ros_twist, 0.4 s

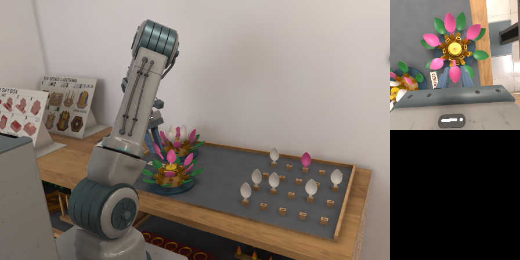R 485 195 126, -2 -30 -95, -100 6 0, 26. Base. Camera -364 -496 568, 80 50 -33, 51 -86 -5

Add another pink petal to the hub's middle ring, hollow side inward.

twist: {linear: {x: -0.020, y: 0.049, z: -0.054}, angular: {x: -0.09, y: 0.01, z: 0.19}}
gripper: {position: 0.023}
cmd_vel: {linear: {x: 0.000, y: 0.000}, angular: {z: 0.000}}
